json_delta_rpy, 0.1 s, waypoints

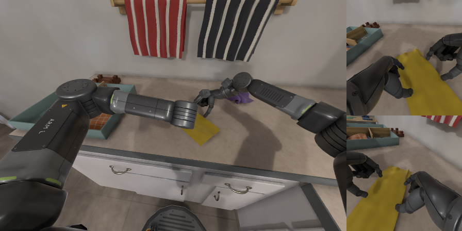R 548 -58 38, -34 34 -88, 71 71 0, 43, tips 14 7 124, 15 86 126, 6 43 74, -10 40 66, -22 39 59. L 471 17 37, 30 -32 -90, -71 -71 1, 43, tips 14 -7 124, 15 -87 125, 6 -43 74, -10 -41 66, -22 -39 60. Base. Head 8 42. Camera 93 11 431, 71 10 -69, 14 -99 -1

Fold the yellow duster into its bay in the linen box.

{"right": {"position": {"x": -2.5, "y": 3.7, "z": -14.0}, "rotation": {"roll": 0.0, "pitch": -0.2, "yaw": -0.4}, "thumb": {"thumb_x": 0.1, "thumb_y": -0.3, "thumb_z": 0.0}, "index": {"index_x": 0.0, "index_y": 0.2, "index_z": 0.0}, "ring": {"ring_x": 0.0, "ring_y": 0.8, "ring_z": 0.4}, "little": {"little_x": 0.1, "little_y": 0.0, "little_z": 0.0}}, "left": {"position": {"x": 4.8, "y": -5.4, "z": -12.0}, "rotation": {"roll": 0.1, "pitch": -0.4, "yaw": 0.5}, "thumb": {"thumb_x": 0.1, "thumb_y": 0.3, "thumb_z": 0.0}, "index": {"index_x": 0.0, "index_y": -0.2, "index_z": 0.0}, "middle": {"middle_x": 0.0, "middle_y": 0.0, "middle_z": 0.1}, "ring": {"ring_x": 0.0, "ring_y": -0.1, "ring_z": 0.1}, "little": {"little_x": 0.8, "little_y": -0.9, "little_z": -0.5}}, "base": {"forward": 0.0, "left": -0.7, "turn_left": 0.0}, "head": {"pan": 0.4, "tilt": -0.1}}
